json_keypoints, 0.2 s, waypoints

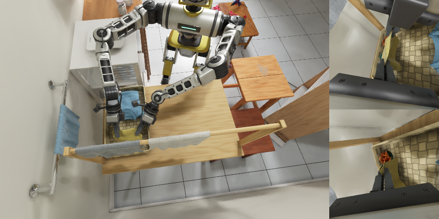R 697 -213 100, 69 22 -69, -64 -26 -72, 4. L 661 -121 103, 76 -33 -56, -65 -26 -72, 4. Base. Camera 829 60 885, -38 -10 -92, -26 97 0
{"right": {"points": [614.8, -239.5, 183.4, 705.0, -209.5, 109.2, 689.4, -215.8, 91.7]}, "left": {"points": [570.1, -81.3, 170.2, 653.5, -123.6, 94.1, 668.8, -117.5, 111.1]}, "base": [0.0, 0.0, 0.000]}

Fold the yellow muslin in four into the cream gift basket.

{"right": {"points": [607.2, -243.0, 172.0, 698.3, -212.6, 98.9, 681.5, -219.4, 79.9]}, "left": {"points": [562.2, -84.0, 159.0, 645.4, -126.3, 82.6, 661.5, -119.9, 100.7]}, "base": [0.1, 0.0, 0.000]}
